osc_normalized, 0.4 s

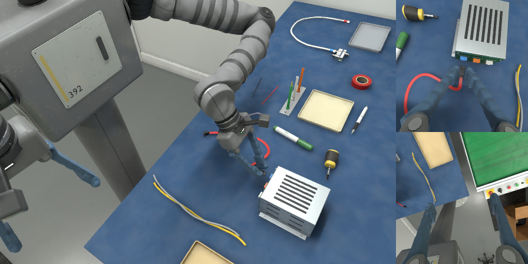R 342 -254 356, 0 0 -100, -10 -99 0, 124. L 483 157 60, 52 4 -85, 7 -100 0, 12. Camera 678 -251 761, -45 46 -76, 79 61 -10

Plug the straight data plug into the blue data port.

[0.000, 0.000, 0.000, 0.000, 0.000, 0.000, -1.00, 0.076, 0.011, -0.001, -0.015, 0.000, -0.015, 1.00]
